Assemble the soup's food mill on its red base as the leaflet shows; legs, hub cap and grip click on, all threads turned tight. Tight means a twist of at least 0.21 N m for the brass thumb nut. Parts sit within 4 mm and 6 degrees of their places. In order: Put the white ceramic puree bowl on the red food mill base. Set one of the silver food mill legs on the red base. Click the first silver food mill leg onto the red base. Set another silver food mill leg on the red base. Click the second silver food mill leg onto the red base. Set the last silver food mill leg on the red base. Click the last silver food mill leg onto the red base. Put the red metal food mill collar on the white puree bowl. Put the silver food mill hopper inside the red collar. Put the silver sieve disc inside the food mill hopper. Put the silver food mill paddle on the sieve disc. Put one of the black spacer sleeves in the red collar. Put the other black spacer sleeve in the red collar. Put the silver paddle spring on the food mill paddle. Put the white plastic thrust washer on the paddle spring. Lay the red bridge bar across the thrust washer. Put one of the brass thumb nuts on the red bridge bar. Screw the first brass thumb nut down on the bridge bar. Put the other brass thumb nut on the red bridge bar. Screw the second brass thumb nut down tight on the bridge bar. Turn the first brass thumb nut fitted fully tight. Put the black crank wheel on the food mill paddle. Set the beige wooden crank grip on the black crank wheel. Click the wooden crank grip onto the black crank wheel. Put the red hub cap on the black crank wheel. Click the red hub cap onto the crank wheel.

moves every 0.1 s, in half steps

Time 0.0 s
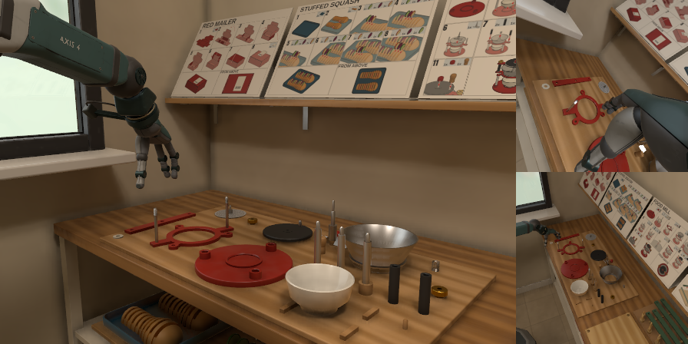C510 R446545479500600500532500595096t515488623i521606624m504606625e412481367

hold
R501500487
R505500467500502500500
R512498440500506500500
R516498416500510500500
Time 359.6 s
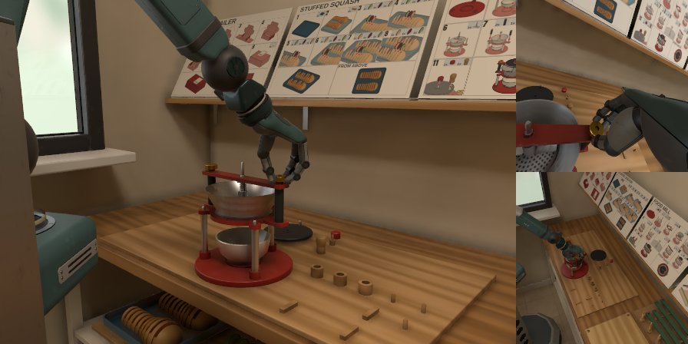C510 R511540455495597524597499524015t510530623i525561625m506559624e429434396

Rt505509498i498494498m500496498
Rt500499500i500501500m499501500
Rt500497500i500503500m500503500
Rt500495500i500504500m499504500
Rt503492500i500509499m500510500
Rt505494501i499507500m501511501
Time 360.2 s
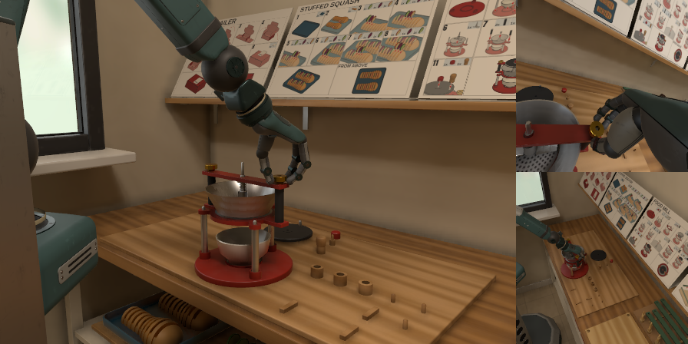C510 R511540455495597524597499523027t510524623i526567625m504565624e429434396

Rt504498501m502507501
R501500498t503501501i499501500m501502500
R501492498i499500500m501499500
R500484500
R500482500
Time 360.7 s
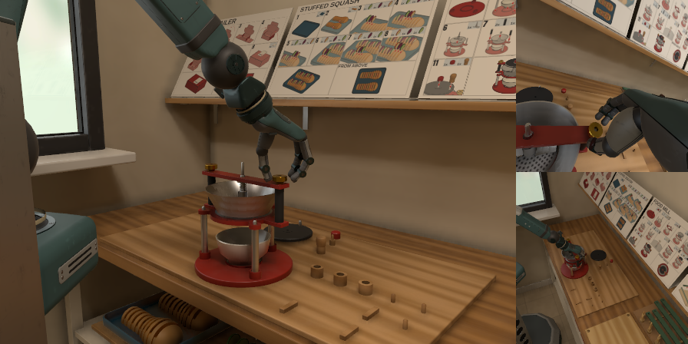C510 R511538455495597524597499523034t515522624i524571625m506571625e428433395

R500484500
R500488500
hold
hold
hold
Rt500499500i500502500m500501500
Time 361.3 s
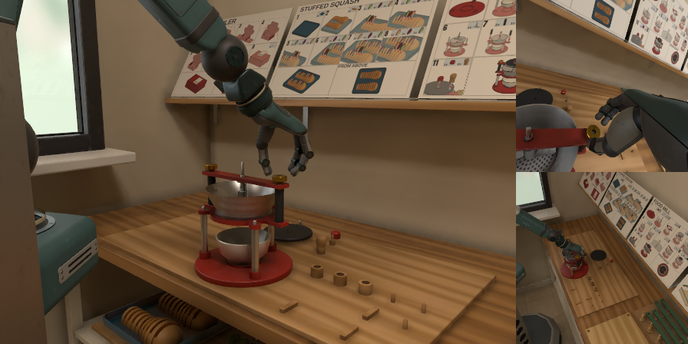C510 R511536455495597524597499523034t515522624i524571625m507571625e426433395

Rt500487502i500516500m500509501
Rt500467498i499533496m499523499
Rt500453489i498547487m498547490
Rt499458484i497541483m498544486
Rt500471483i498527485m498535484
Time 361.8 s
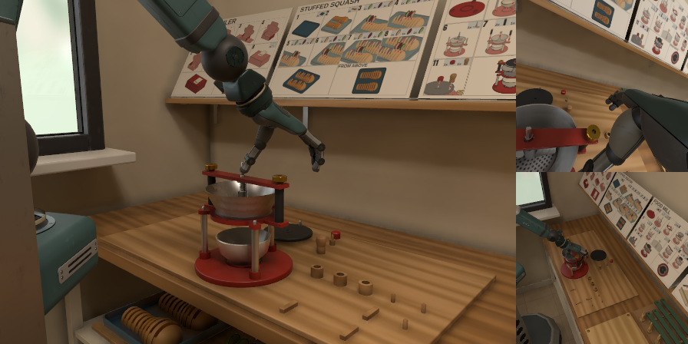C510 R511536455495597524597499523096t514473614i522623612m505619616e426433395

R499500502t501486489
hold
R500500500i500501499
R501498507498498499500t500503503i500499501m500500501
R504492526496492498500t500505504i500495503m500498501
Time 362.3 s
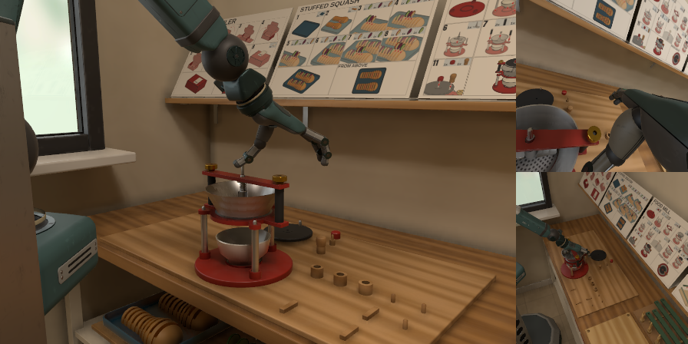C510 R511535456495597524597499525096t515465608i521629608m504630609e427433395

R506486552494484498500t500502502i500496503m500496503
R509484582493474497500t500503502m500498501
R512490605491470496500t500511507i499493504m500495502
R513500618489466495500t500501501i500500501m500500501
R514516623490466494500t500506504i500495503m500497502
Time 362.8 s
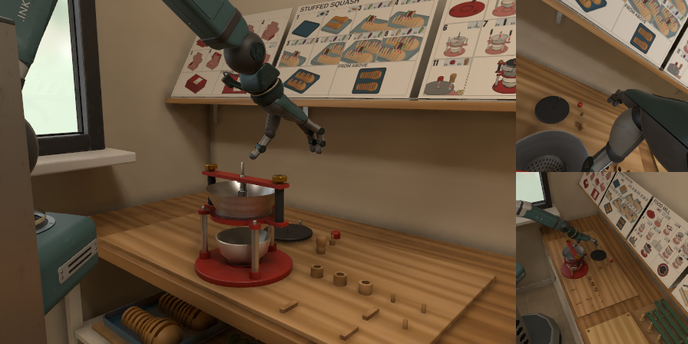C510 R514533478493599514588500547096t515473614i521623612m504625611e436437405

R512532622492468492500t500495497i500502500m500500502
R511544619492470492500t500502501i500498502m500499501
R510550615492470492500t500496498i500502499
R510558610492472492500
R509570603494476493500t500497498
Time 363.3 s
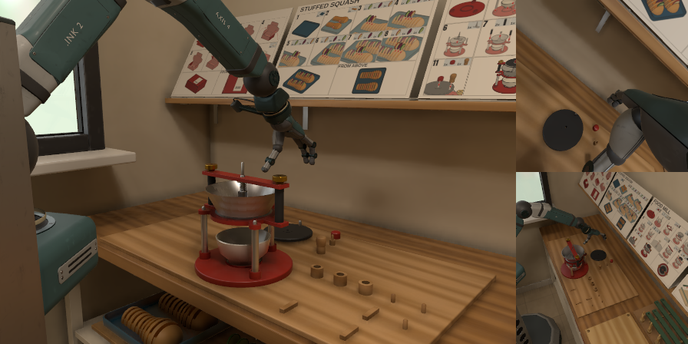C510 R518547511497600503570500571096t515470612i521624612m504625613e450450426

R507586587496480494500
R504602562498486495500
R502610538499492497500
R501608518501496498500
R500594506
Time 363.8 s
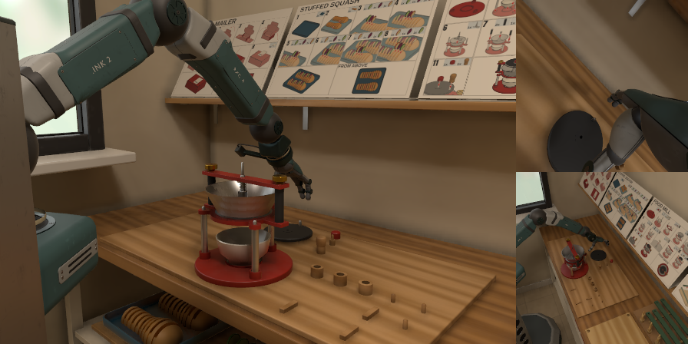C510 R519572523499600499563501578096t516469611i521624612m504625613e459469442

R500568500
R498538499
R498516499500500500500
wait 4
R501500498
hold
